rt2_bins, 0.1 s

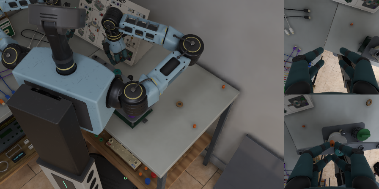R 312 -43 256, 0 0 -100, -44 -90 0, 5, tips 19 -9 129, 19 12 130, -19 4 130, -19 -5 130. L 347 243 259, 0 0 -100, -1 -100 0, 38, tips 19 27 131, 19 -27 131, -19 -27 131, -19 27 131. Base. Camera -469 -499 1230, 54 24 -81, 40 -92 0

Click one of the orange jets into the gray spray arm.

0 123 139 125 129 129 132 255 128 128 128 128 128 128 128 128 128 128 128 128 128 128 128 128 128 128 167 128 128 128 128 128 128 128 128 128 128 128 128 128 128 128
